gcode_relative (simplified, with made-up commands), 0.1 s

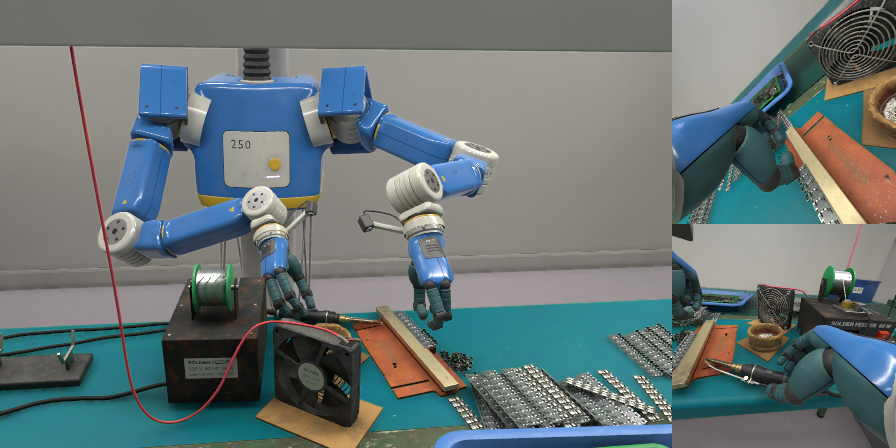R 552 123 26, 33 54 -77, 93 -35 15, 32, tips 15 24 125, 21 72 125, 4 71 125. L 678 316 63, 12 3 -99, -97 -20 -13, 8, tips 17 -31 106, 18 -64 108, 6 -44 74. Base. Camera 1410 141 503, -94 4 -35, 4 100 2

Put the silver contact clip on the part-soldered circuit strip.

T1 G91 G1 X0.0 Y0.0 Z0.0 A0.0 B0.0 C0.0 S26.2
T1 M100 (thumb) -1.0 -3.6 1.0
T1 M100 (index) 0.0 3.0 0.3
T2 G91 G1 X0.0 Y0.0 Z0.0 A0.0 B0.0 C0.0 S8.2
